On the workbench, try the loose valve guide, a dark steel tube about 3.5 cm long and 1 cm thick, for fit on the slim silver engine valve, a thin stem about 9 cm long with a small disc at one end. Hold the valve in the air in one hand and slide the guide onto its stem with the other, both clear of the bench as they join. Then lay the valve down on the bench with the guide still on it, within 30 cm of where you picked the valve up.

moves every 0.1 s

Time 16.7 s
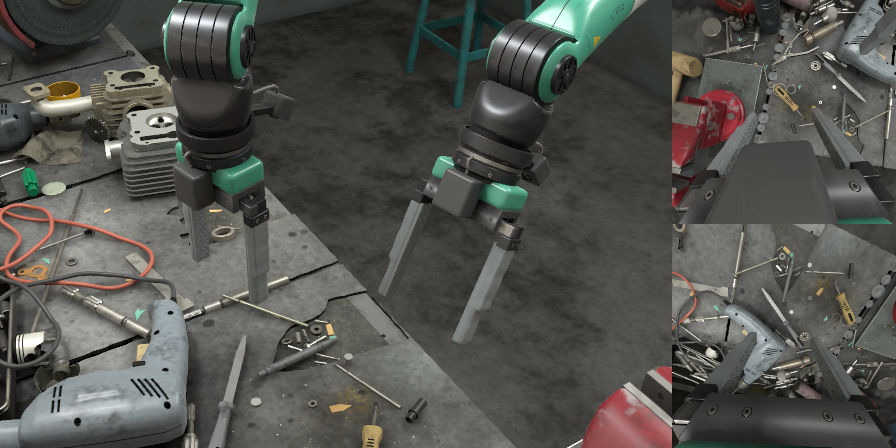C537 R477635410500600500571500430080e485530452 L524634395466588466429500570080e584553455

hold
R499500501500501500460 L500500500500500500460
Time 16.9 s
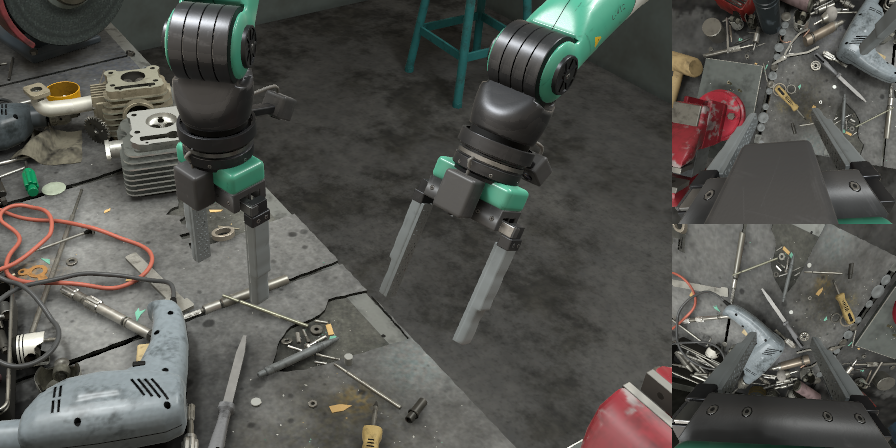C537 R477635410500600500571500430080e485530452 L525634395466588466429500570080e584553455

R497501502500504500460 L500500501500500500460
R493502505500511499460 L500501502501499500460
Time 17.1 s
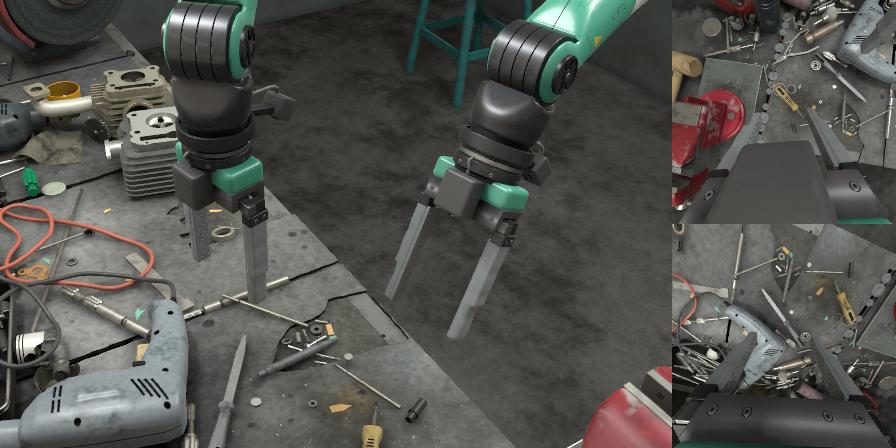C537 R476635410500600500569500428071e485530452 L525634395466588466429500570059e584553455

R488505509500519499460 L500501503501499500469
R480509513500530498471e487509511 L501502504501499499500
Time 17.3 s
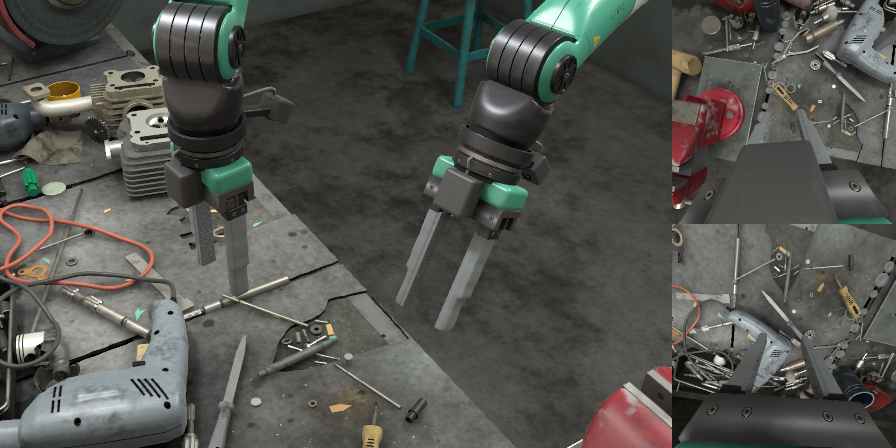C537 R474636412501600500560500420043e483529452 L524634396467588466428499570035e584553455

R474512517499538498500e485519521 L501503506502498499500
R469515520499545497500e483522527 L501503507502498499500
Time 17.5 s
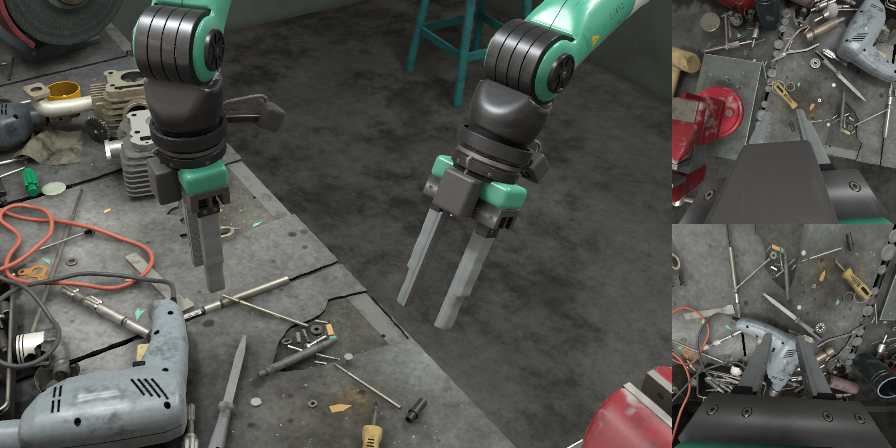C537 R469638415502600499539499408035e481532455 L525635397468589467427499569035e584553455

R466516522497548497500e484523531 L501503507502497499500
R462517524495549498500 L502503507502497499500
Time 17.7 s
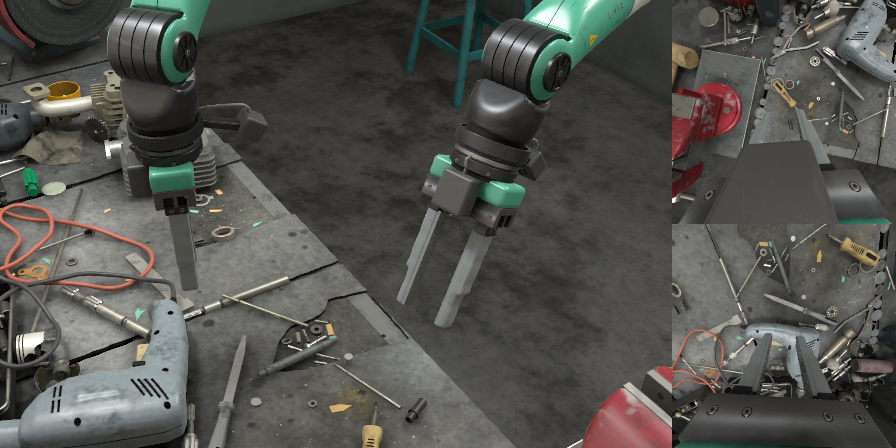C537 R464641419504600497511496401035e478536460 L525635398469589467426499568035e585553454

R460517528493549499500 L502503507502497499500
R459514531492549499500 L502503507502497499500
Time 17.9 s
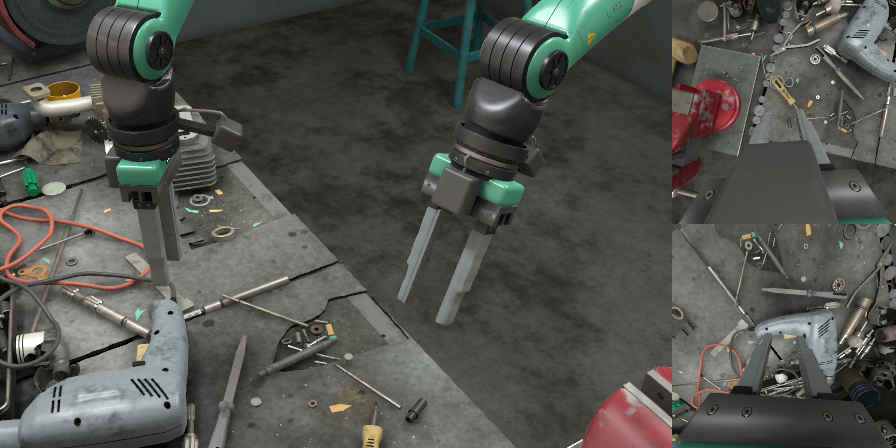C537 R457644424503600492482492402035e476541467 L525636399470590468425498566035e585552454

R459511534490549500500 L502503506
R459506537489548500500 L502503506501498498500
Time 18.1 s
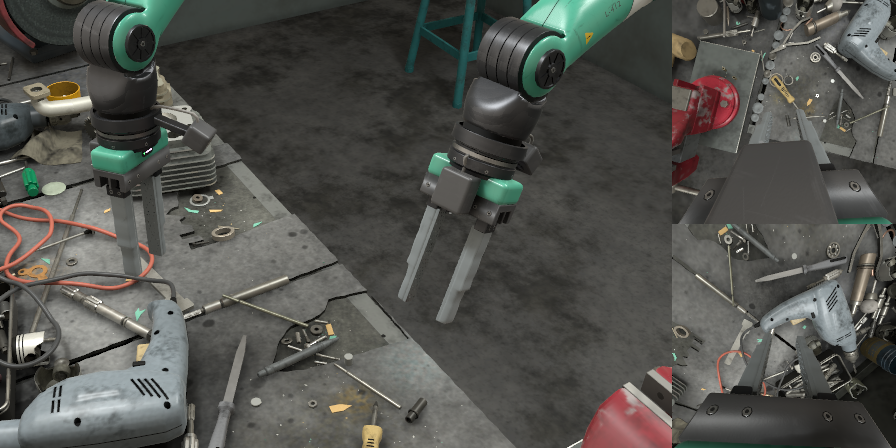C537 R449645429500599485454487412035e476546476 L526636400470590468424498565035e586552453

R461502540488548501500 L502503506501497498500
R463496543488548500500 L502502506501497499500
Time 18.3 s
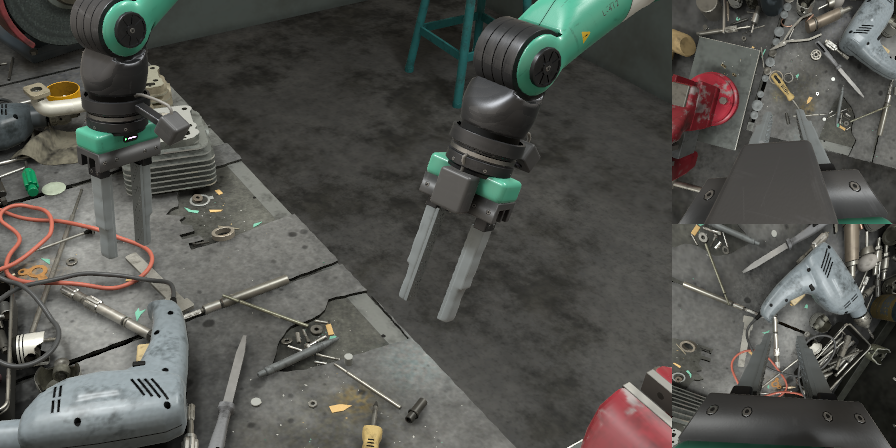C537 R443645436495598479431481430035e478550485 L526637401472591468423499564035e587552453

R465491545487548500500 L502502505501497499500
R468487547487548500500 L503502505501497499500
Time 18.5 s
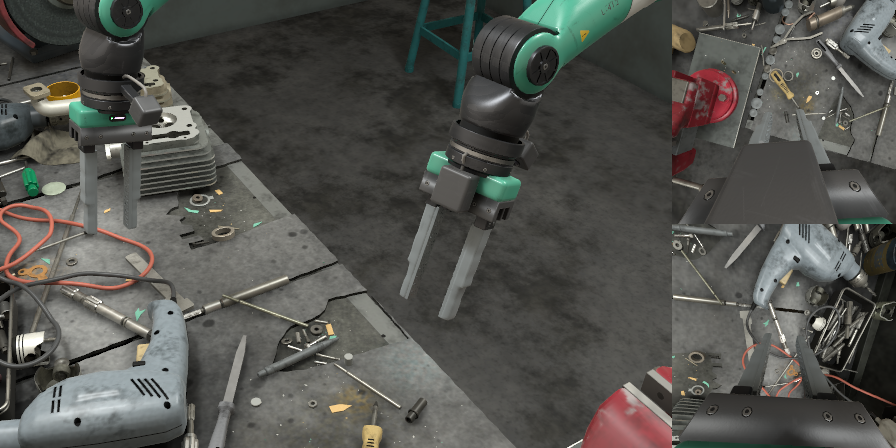C537 R437644444489596474414477454035e481553494 L526637402473591469422499563035e587552452

R470485548487548499500 L503502505501497499500
R471485547488548498500 L503502505501497499500
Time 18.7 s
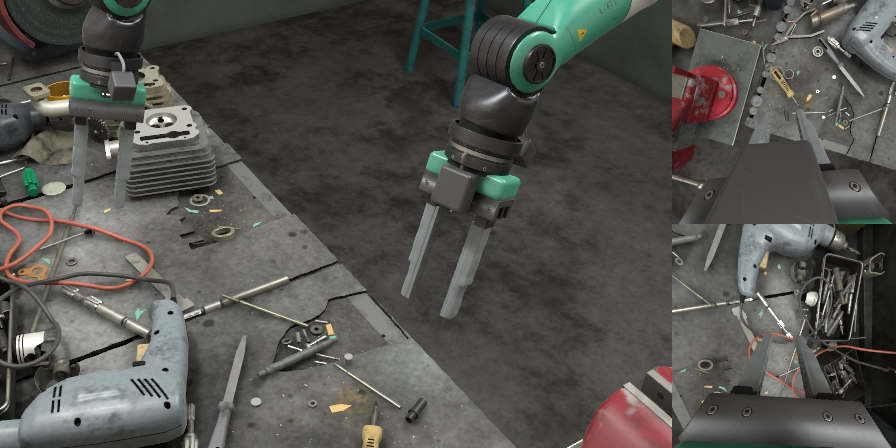C537 R432641453482594471405476482035e486555501 L527637403474591469421499561035e588552452

R471486545488548497500 L503502505500497499500
R471489544488548495500 L502502504500497499500
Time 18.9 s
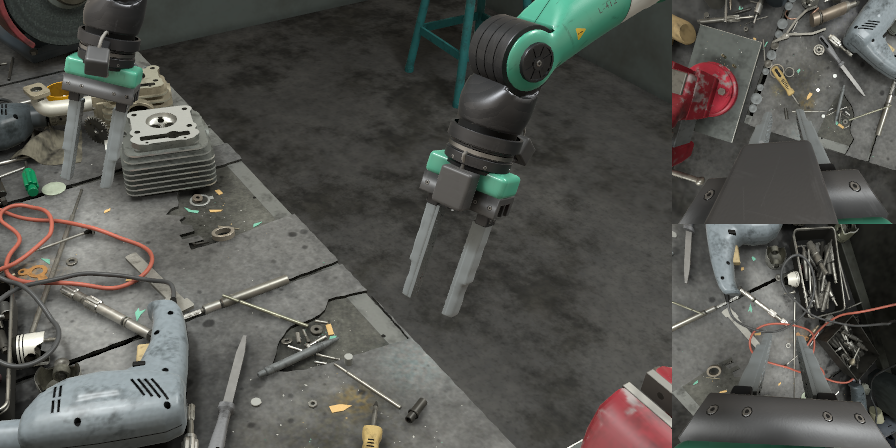C537 R427639461475592470403478512035e490556505 L527638404475592468420499560035e588552451

R471492542488548494500 L502501504500497499500
R471496541489546492500 L502501503500497499500
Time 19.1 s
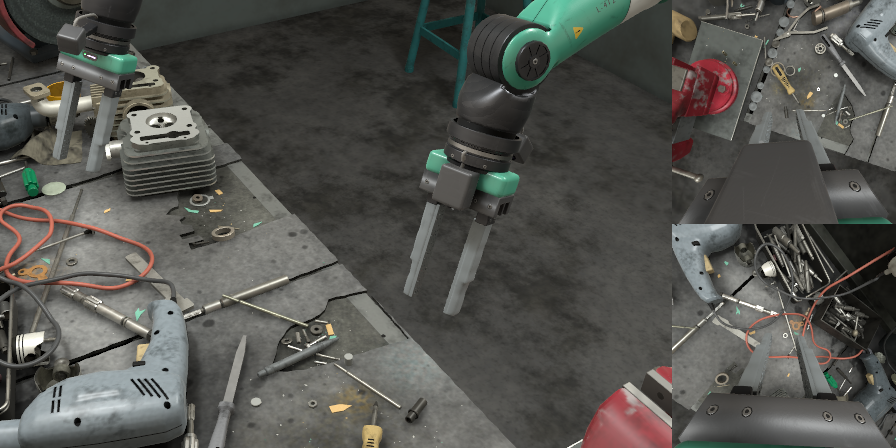C537 R422637468471591471410484540035e492556507 L528638405476592468419499558035e589552451

R472499538490544492500 L502501503500497499500
R476501532491537492500 L502501503
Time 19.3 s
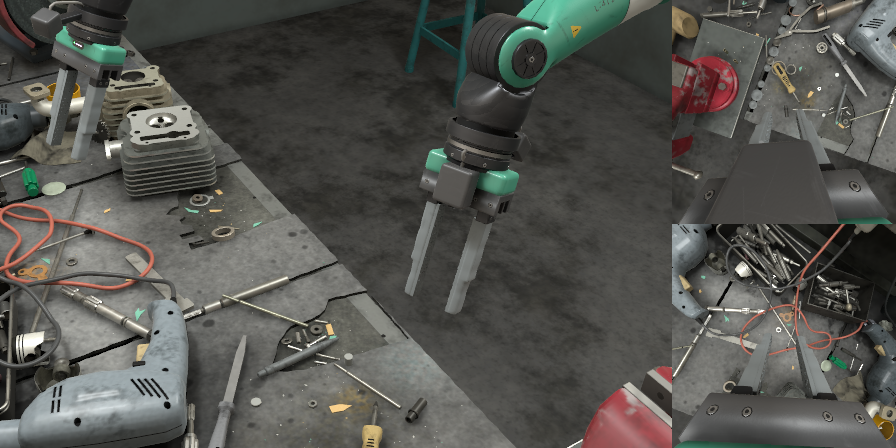C537 R418637473469591472419490558035e491556507 L528638405477592468418500557035e589552450

R481503525493529494500 L501501502500498500500
R488502516495519496500
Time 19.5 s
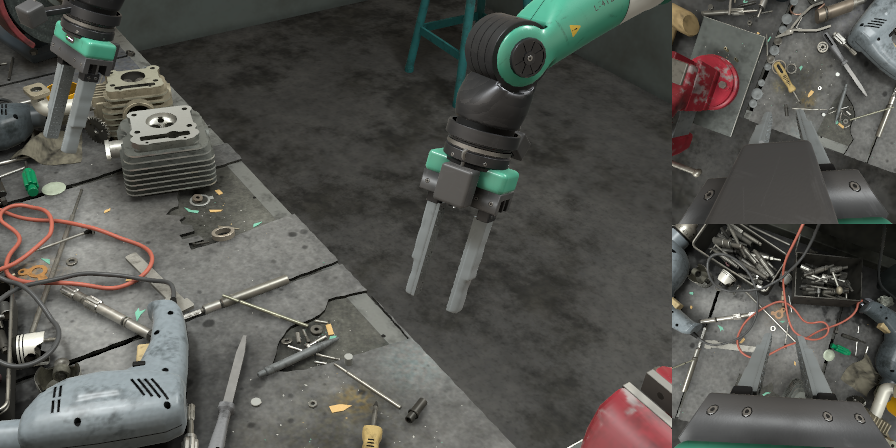C537 R414638479467591474434498575035e489556507 L528638406478592467417500556035e590552450

R493501509498511498500
R497500504 L500500500
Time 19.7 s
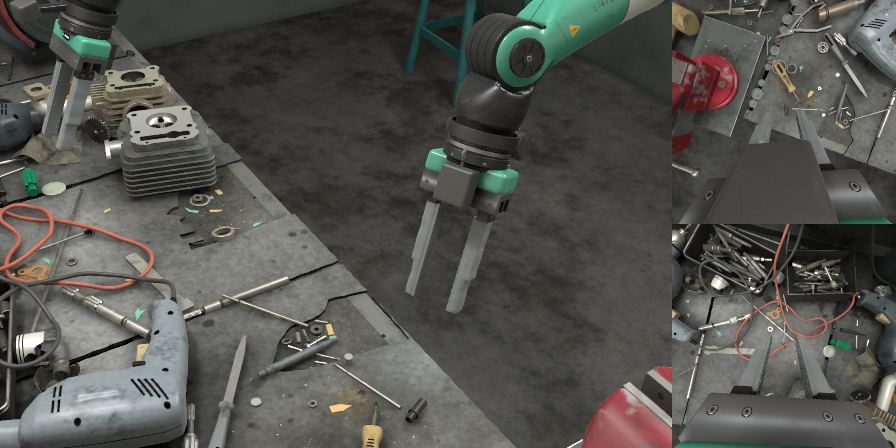C537 R413638480467591475439499579035e488556507 L528638406478592467417500556035e590552449

hold
R499500500500500500500
hold
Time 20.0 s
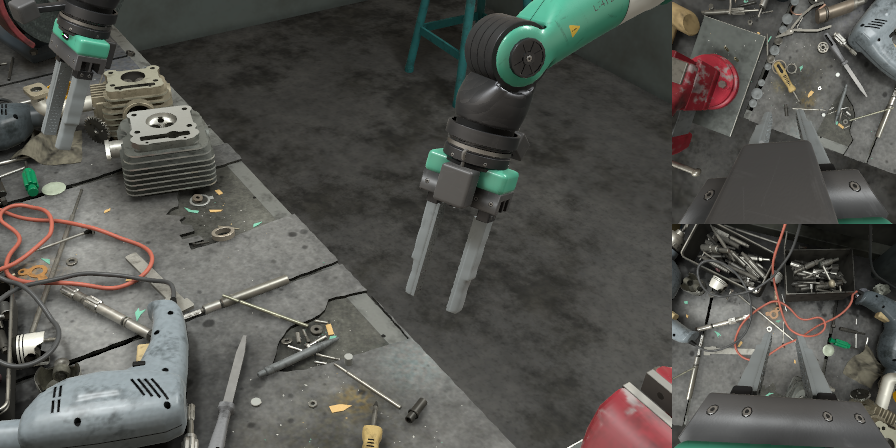C537 R413638480467591475439499579035e487556507 L528638406478592467417500556035e590552449

R500500500
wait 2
R500502500 L500501500
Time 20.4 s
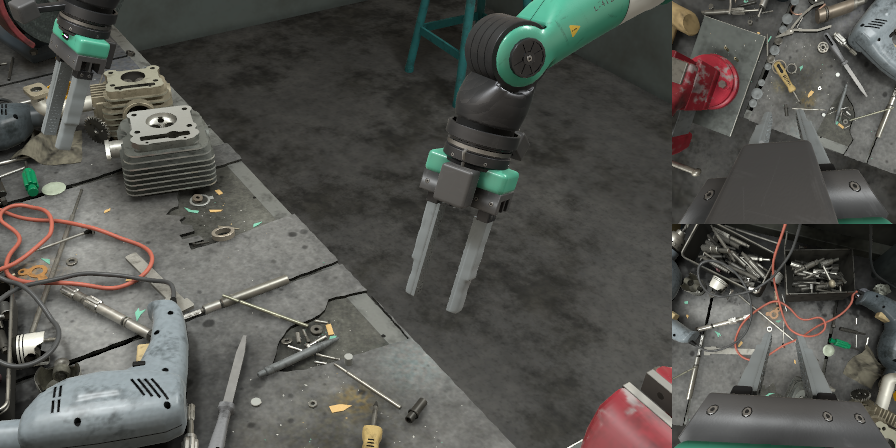C537 R413638480467591475439499579035e487556507 L528638406478592467417500556035e590552449

R500507500e500507500 L500507500e500507500
R500515500e500515500 L500515500e500515500
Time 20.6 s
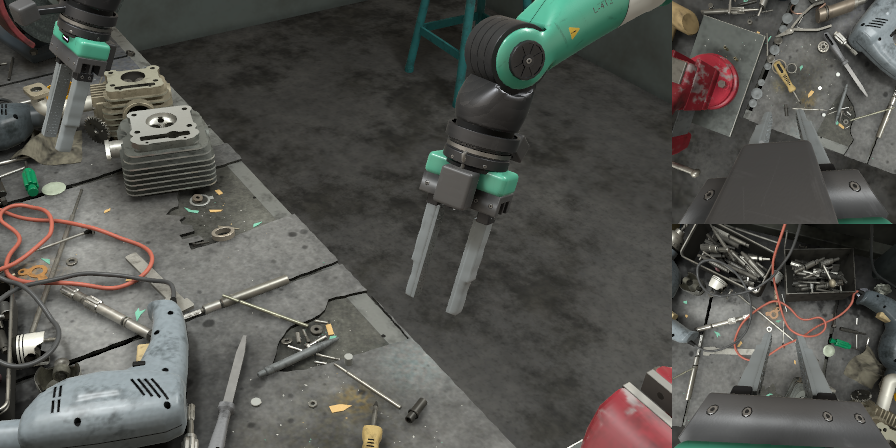C537 R413639480467591475439499579035e487556507 L528640406478592467417500556035e590552449

R501524500e500523500 L500524500e500523500
R501530500e498526500 L500530500e498526499
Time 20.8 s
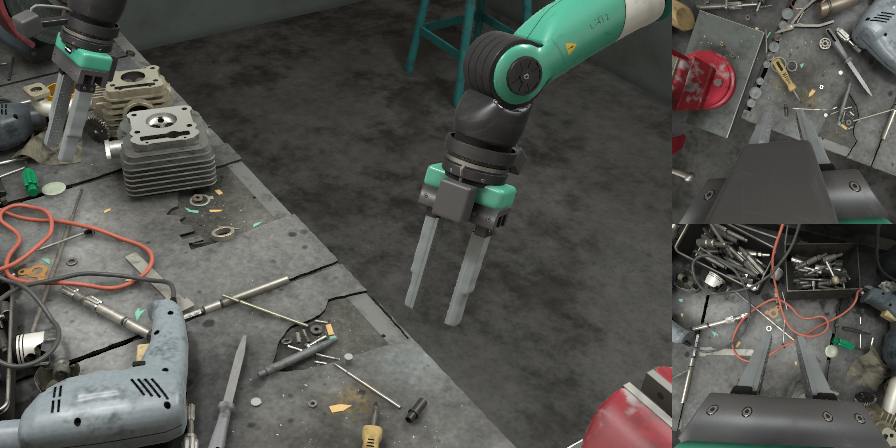C537 R413644480467591475439499579035e487560507 L528644406478592467417500556035e590556449

R500531500e497526499 L500531500e498527499
R499528500e498526500 L500528500e499526499
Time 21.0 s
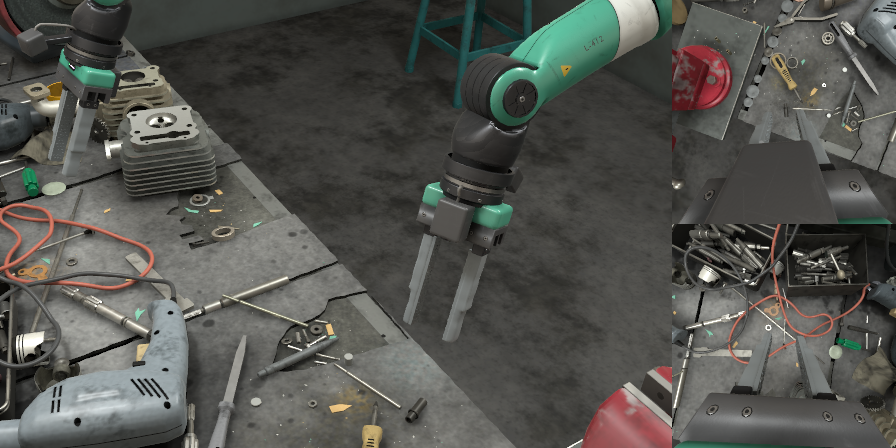C537 R413649480467591475439500579035e487564507 L528650406478592467417500556035e589561449

R499526500e499526500 L500525500e500526500
R500526500e500526500 L500526500e500526500
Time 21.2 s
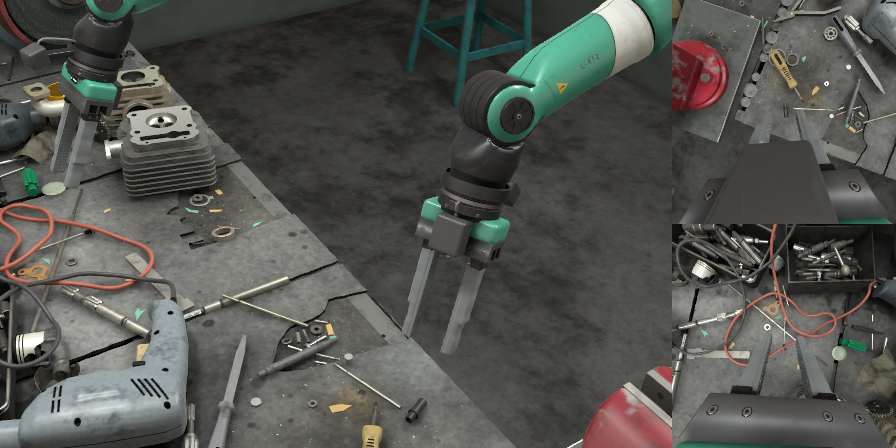C537 R413654480467591475439499579035e487569507 L528654406478592467417500556035e589565449

R500526500e500526500 L501526500e500526500
R500526500e500526500 L501526500e500526500
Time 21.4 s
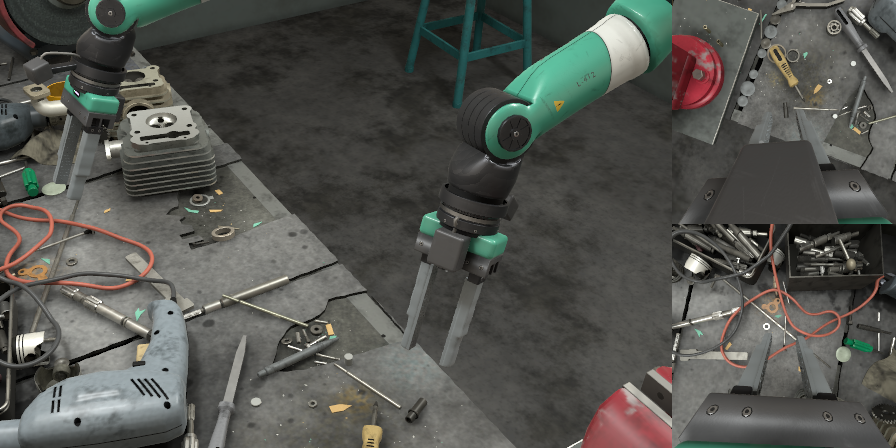C537 R413658480467591475439499579035e487573507 L528659406478592467417500556035e589570449

R500526500e500526500 L500525500e500526500
R500524500e501526500 L500524500e500526500
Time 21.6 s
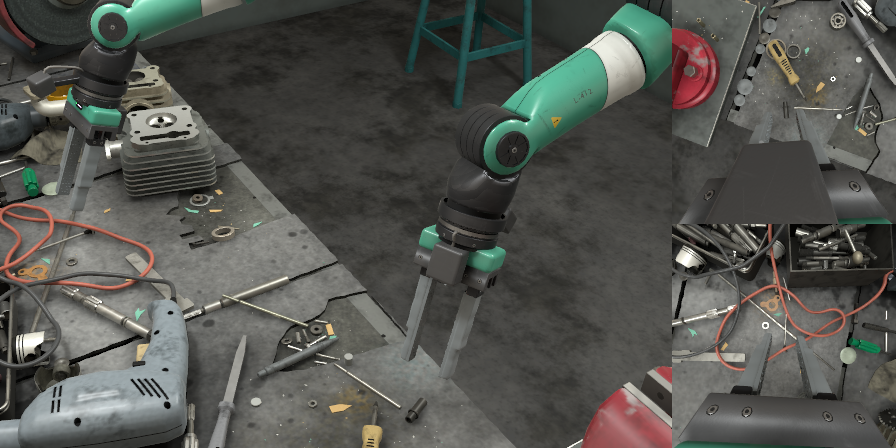C537 R413663480467591475439499579035e487578507 L528663406478592467417500556035e589574449

R500520500e503526501 L500520500e502525501
R500512500e503520501 L500513500e503518501
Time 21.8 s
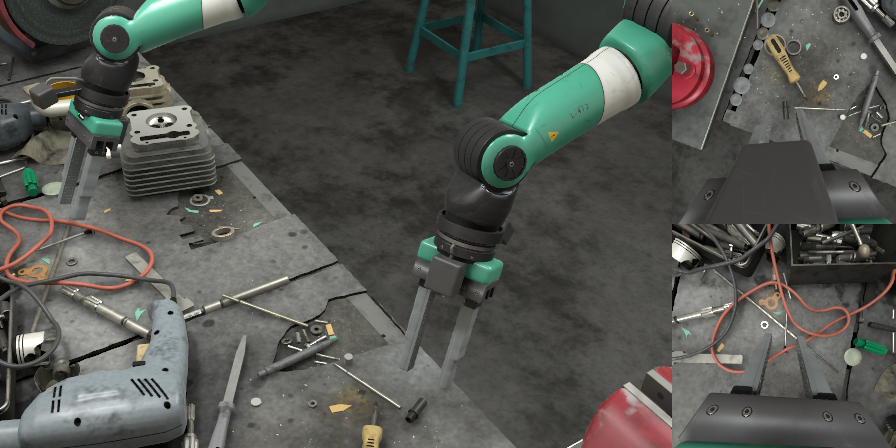C537 R413666480467591475439499579035e487582507 L528666406478592467417500556035e589579449

hold
hold
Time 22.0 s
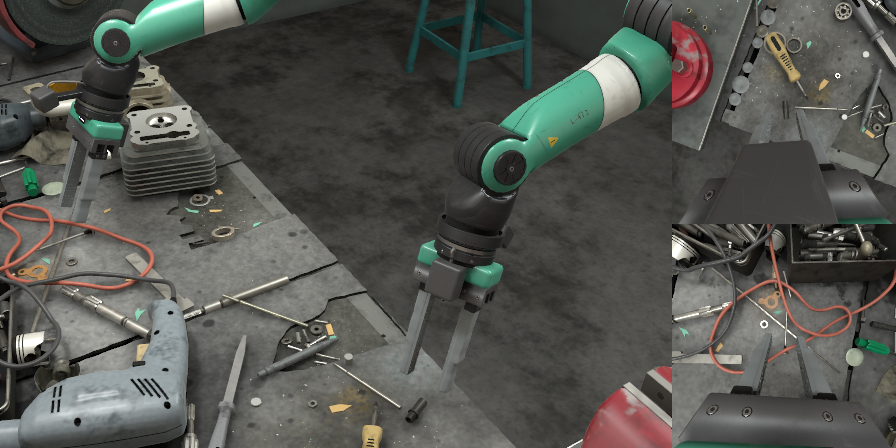C537 R413667480467591475439499579035e488585507 L528667406478592467417500556035e590581450

hold
hold
R500500500500500500483 L500500500500500500485
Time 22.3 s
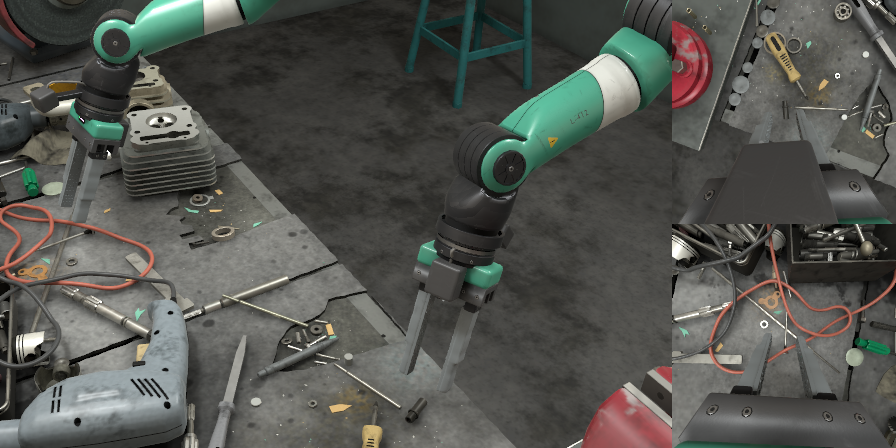C537 R413667480467591475439499579035e487585507 L528667406478592467417500556035e590581449

hold
hold
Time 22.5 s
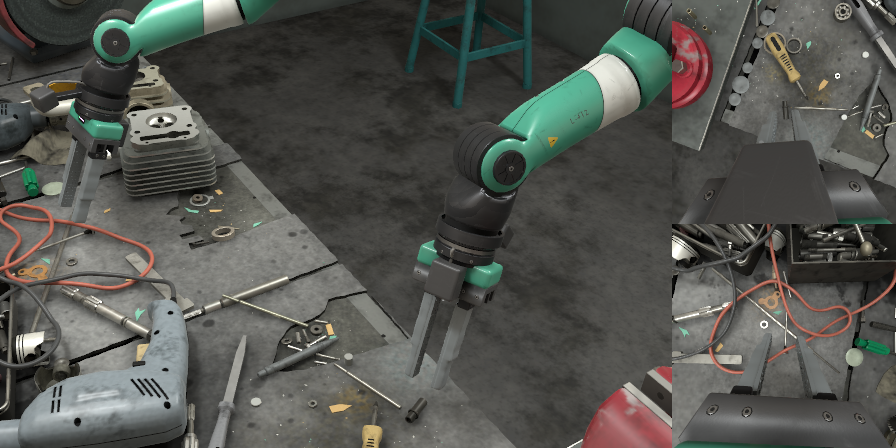C537 R413667480467591475439499579028e487585507 L528667406478592467417500556020e590581449

hold
hold
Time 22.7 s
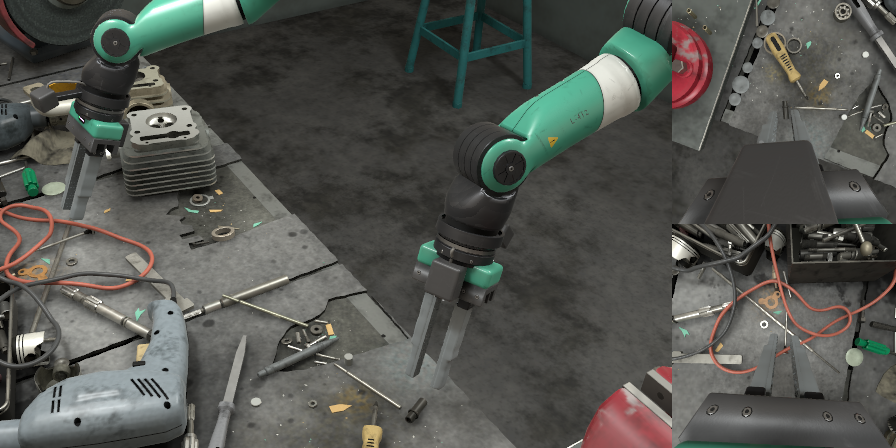C537 R413667480467591475439499579018e487585507 L528667406478592467417500556020e590581450

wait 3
R500502500500500500496 L500502500500500500496
R499505500 L499505500
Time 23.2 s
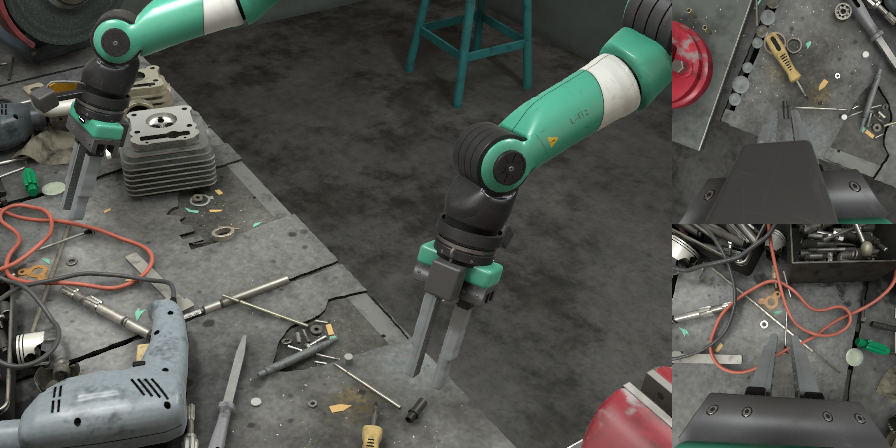C537 R413667480467591475439499579018e487585507 L528667406478592467417500556020e590581449

R498512501500499500500 L499512500
R497518501500498499500 L498518500500499499500
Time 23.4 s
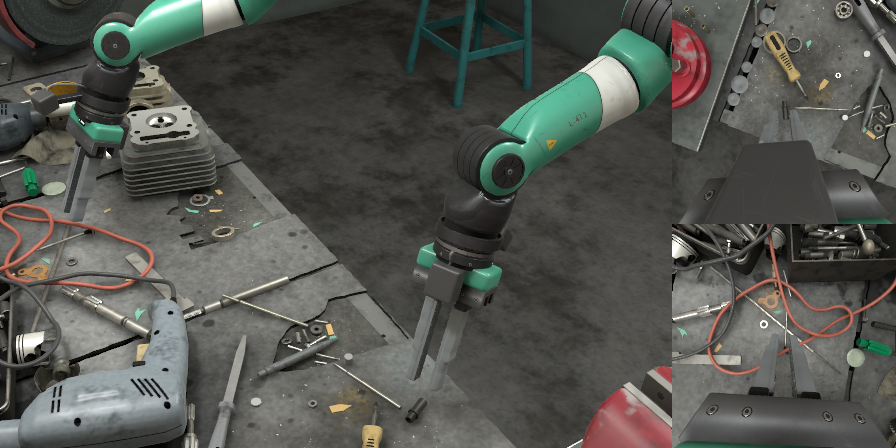C537 R413668480467591475439499579014e486585507 L528669406478592467417500556016e589581449

R497522501500498499500 L499522500
R498522501 L498521500
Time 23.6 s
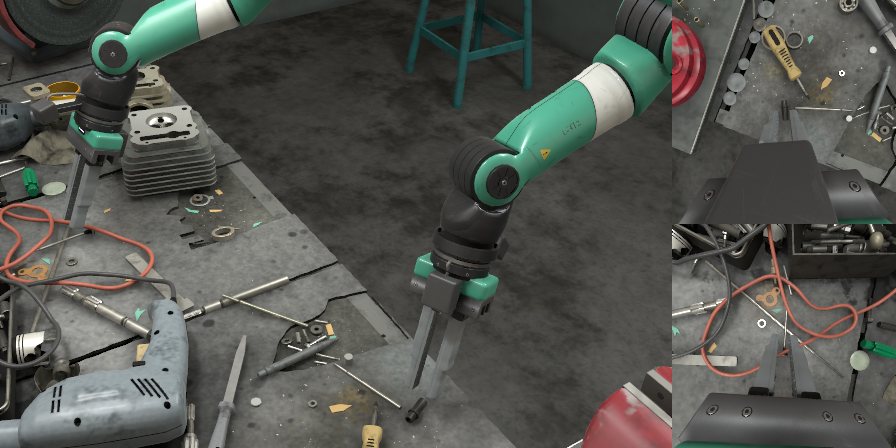C537 R412672480468591474438500578014e483584506 L528672406479592467417500555016e587582448

R499519501 L500518500
R500514501 L500514500
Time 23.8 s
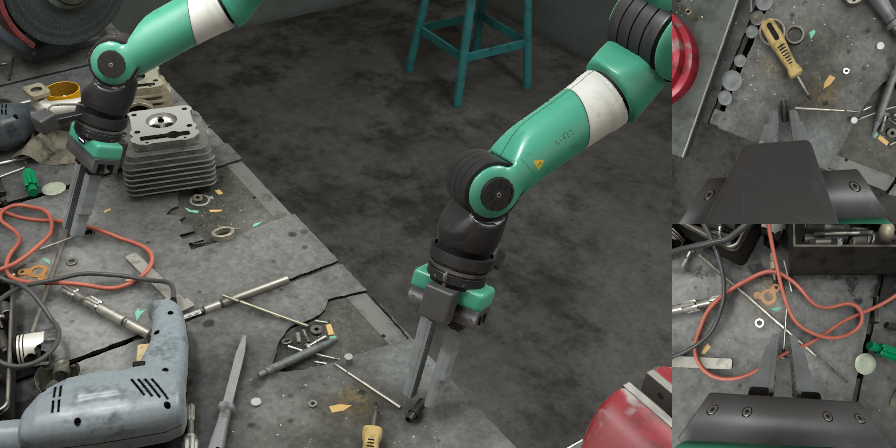C537 R412676481468591474437500578014e480584506 L528676406479592467417501555016e585583447

R500509500 L501509500
R500505500 L500505500
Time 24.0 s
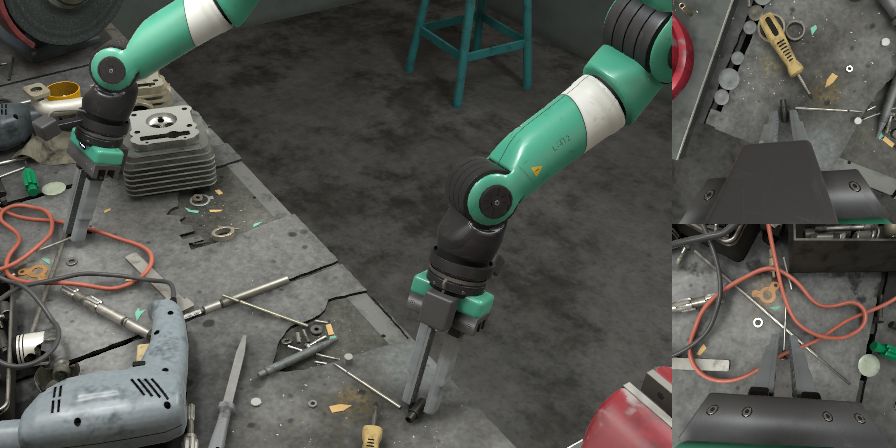C537 R412677481468591474438500578014e479583505 L528678406479592467416500555016e584583446

hold
hold
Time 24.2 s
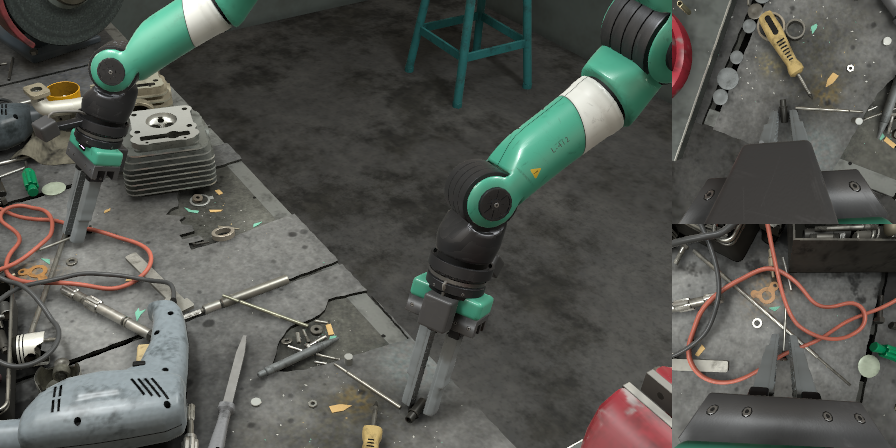C537 R411677481468591474437500578014e478583505 L528678406479592467416500555016e584583446

hold
R502502500500500499486 L501500500500500500484
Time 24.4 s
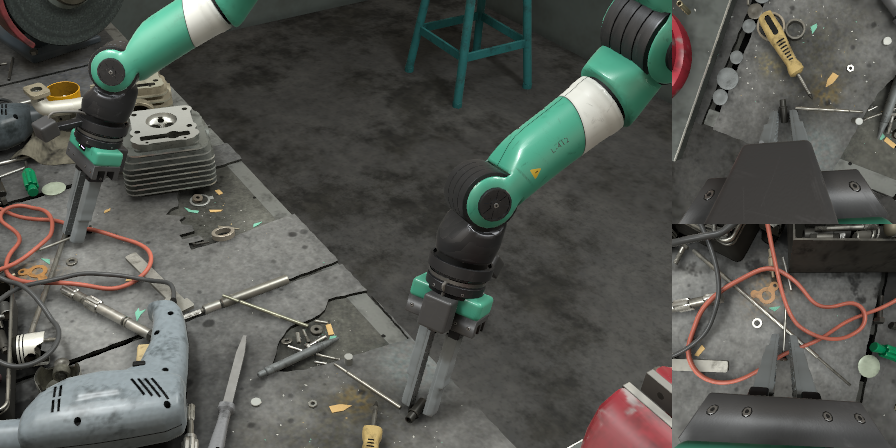C537 R411677481468591475438500578014e478583505 L528678406479592467416500555016e584583446

hold
hold
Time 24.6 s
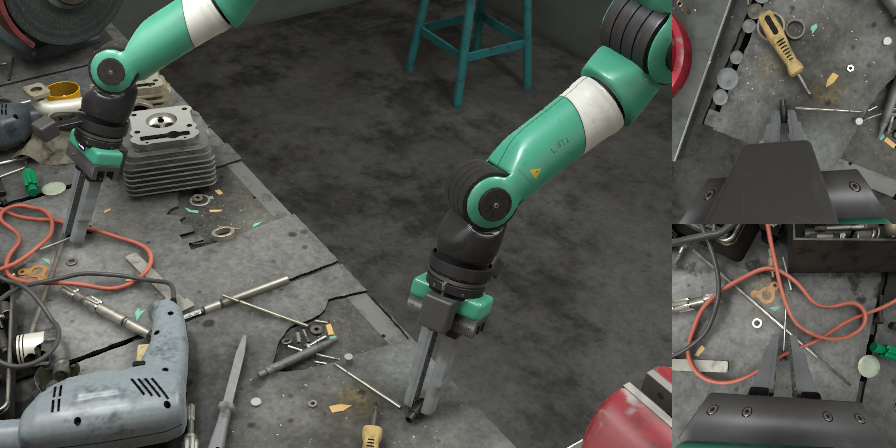C537 R411678481468591475437500578009e478583505 L528678406479592467416500555010e584583446

R502502500
hold
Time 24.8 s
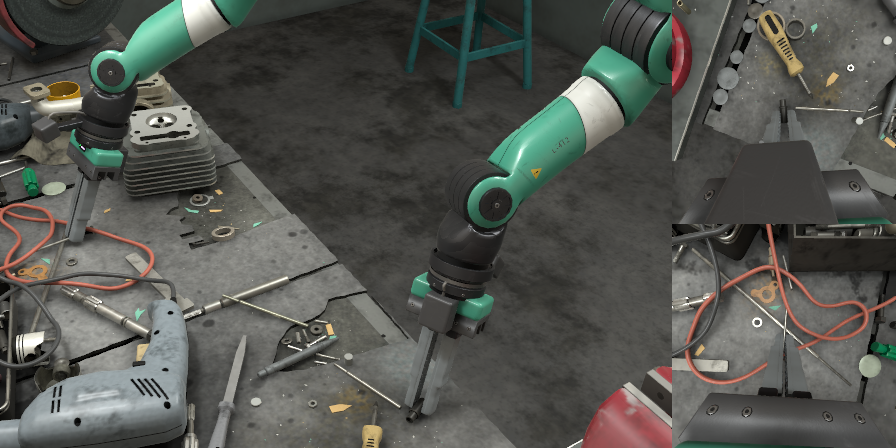C537 R412678481468591475437500578002e478583505 L528678406479592467416500555010e584583446

hold
R501501500500499501500
